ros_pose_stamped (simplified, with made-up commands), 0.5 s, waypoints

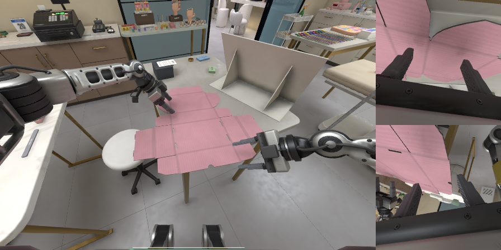R 327 -172 45, 21 71 -67, -87 -17 -46, 64. L 592 83 42, 12 -53 -84, 98 22 0, 85. Base. Head 0 49. Camera 118 0 434, 66 0 -75, 0 -100 0
right_pose: {position: {x: 0.3274, y: -0.1719, z: 0.0455}, orientation: {x: -0.755, y: 0.514, z: 0.123, w: 0.388}}
right_gripper: {position: 0.0640}
left_pose: {position: {x: 0.5918, y: 0.0829, z: 0.0420}, orientation: {x: 0.599, y: 0.749, z: -0.174, w: 0.222}}
left_gripper: {position: 0.0852}
base: {forward: 0.0000, left: 0.0000, turn_left: 0.000}
head: {pan: 0.001, tilt: 0.850}

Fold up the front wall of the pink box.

right_pose: {position: {x: 0.3254, y: -0.1699, z: 0.0435}, orientation: {x: -0.756, y: 0.511, z: 0.124, w: 0.391}}
left_pose: {position: {x: 0.5938, y: 0.0829, z: 0.0420}, orientation: {x: 0.597, y: 0.750, z: -0.173, w: 0.224}}
base: {forward: 0.0002, left: 0.0000, turn_left: 0.000}
